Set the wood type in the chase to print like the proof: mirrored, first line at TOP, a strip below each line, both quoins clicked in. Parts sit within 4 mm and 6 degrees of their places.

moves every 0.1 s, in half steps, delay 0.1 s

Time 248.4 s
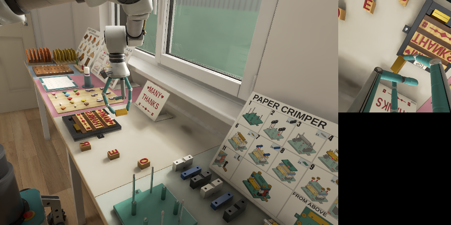C527 R457604451507600500433504574067t500553654i529517699m471516699e477490374

R406498504527404537500e517564426
R408500505522404541500
R411500510517404542500
R411500514511404543500
R408500515504404545500
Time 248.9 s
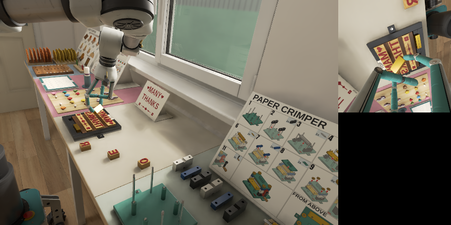C527 R435604453472595511405471509067t500553654i529517699m471516699e480505367

R406502518499404546500
R409512520493408544500
R414528520490416537500
R433542514490438527500
R461550506494464515500e480546569
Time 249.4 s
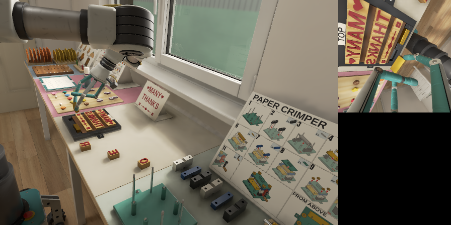C527 R414606455446581477434442452067t500553654i529517699m471516699e477522392

R484542501
hold
R498508499
hold
hold
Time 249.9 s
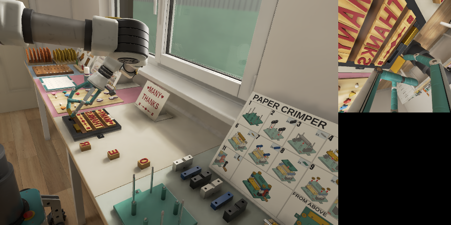C527 R411613455445578470442439447067t500553654i529517699m471516699e476525396

hold
hold
hold
R499498502
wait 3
R499510502503500500500
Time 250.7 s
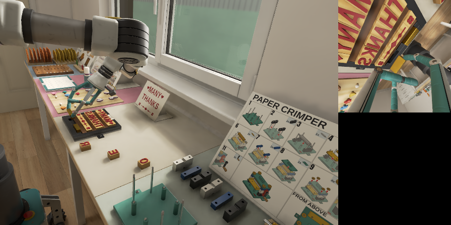C527 R411613455445578470441439447067t500553654i529517699m471516699e476525396

R499520502504498501500
R500526500
R498520499503500502500
R497512500502500501500
R498504499
